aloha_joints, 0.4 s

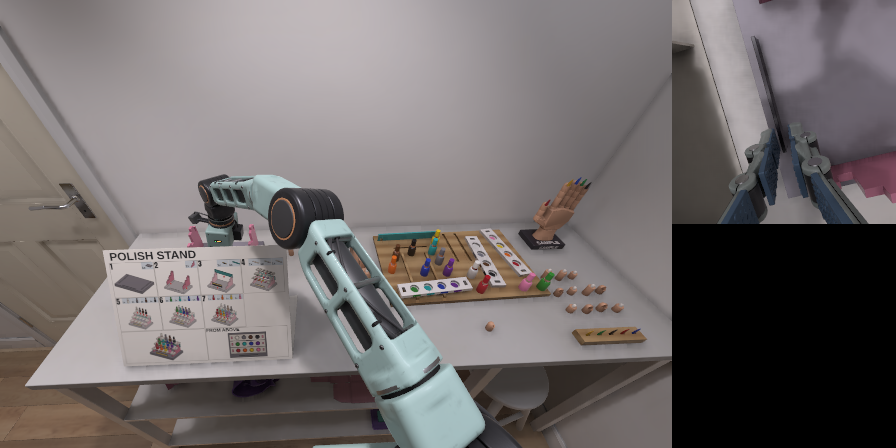R joints -27 68 26 48 -19 62 -46, 570 446 72, -1 15 -99, 100 1 -1, 13. Torso joints 417. Base. Head -2 40. Camera 4 132 713, 76 -3 -65, -3 -100 0
[-0.463, 1.184, 0.453, 0.841, -0.329, 1.089, -0.807, 0.09, 0.417, 0.000, 0.000, 0.000, -0.035, 0.703]

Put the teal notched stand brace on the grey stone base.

[-0.372, 1.093, 0.462, 0.817, -0.315, 1.212, -0.897, 0.17, 0.417, 0.000, 0.000, 0.000, -0.035, 0.704]
